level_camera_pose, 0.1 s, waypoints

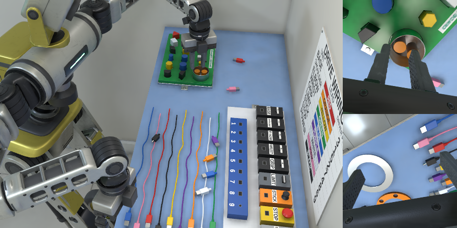R -120 818 522, 0 100 0, 36 0 93, 110. L 91 878 1177, 0 100 0, 97 0 25, 28. Base. Camera 1800, 0 69 72, 100 0 0
R470704381500600500536500593110 L523720544500600500597500525028 B500500500

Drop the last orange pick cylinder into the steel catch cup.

R470705380 L523710547500600500597500525068
